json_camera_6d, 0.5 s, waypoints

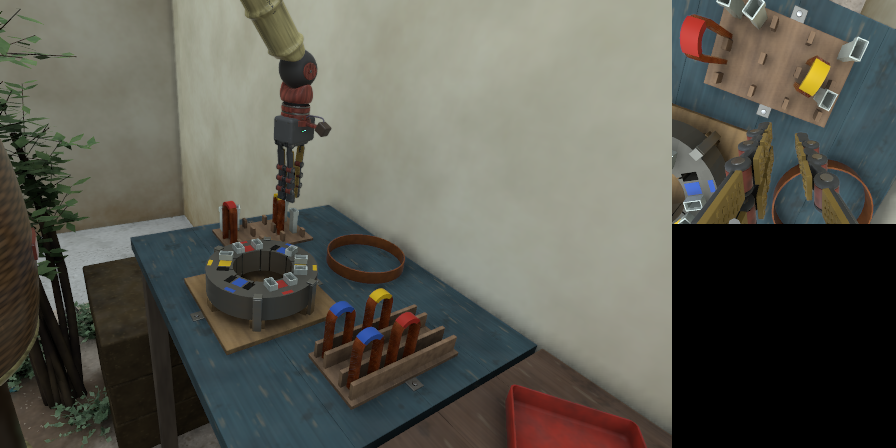R -108 -80 990, -10 90 42, 53 -31 79, 23. Base. Camera 509, 10 -90 -42
{"arm": {"position": [-0.108, -0.080, 0.990], "rotation": [-0.842, -0.299, 0.449, 0.530, -0.306, 0.791], "gripper": 0.023}, "base": [0.000, 0.000, 0.000]}

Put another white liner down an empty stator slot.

{"arm": {"position": [-0.137, -0.130, 1.116], "rotation": [-0.560, -0.404, 0.724, 0.822, -0.159, 0.547], "gripper": 0.023}, "base": [0.000, 0.000, 0.000]}
